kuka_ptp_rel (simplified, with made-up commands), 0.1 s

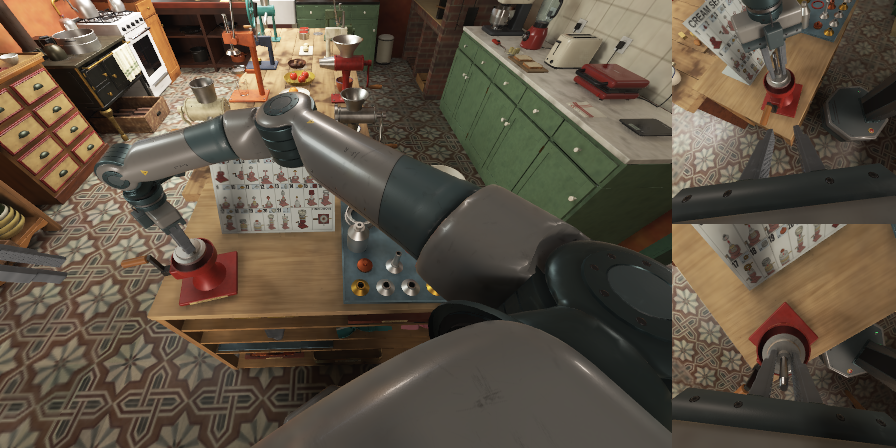R joints 87 -3 -103 62 -86 77 -45, 668 100 1031, -1 0 -100, -94 -33 1, 26. L joints 102 56 -114 88 -55 61 114, 650 316 1131, 4 -50 -86, -100 -8 0, 36. Torso joints 879. Base. Head -32 50. Camera 123 -37 1599, 54 -34 -77, -53 -85 0

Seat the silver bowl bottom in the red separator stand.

R: PTP_REL {A1 -0.33, A2 -0.10, A3 -0.15, A4 -0.25, A5 -0.17, A6 -0.26, A7 -0.09}
R: GRIP(0.0)
